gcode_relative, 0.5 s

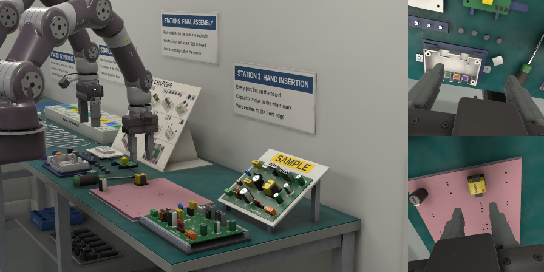R 460 -4 90, 0 -1 -100, 100 0 0, 40. L 418 291 154, 0 0 -100, 0 -100 0, 94. Base. Camera -356 -1762 555, 49 84 -21, 86 -51 -1

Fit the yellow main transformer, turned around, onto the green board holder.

T1 G91 G1 X4.4 Y17.4 Z-33.8
T2 G91 G1 X0.0 Y0.1 Z-0.1
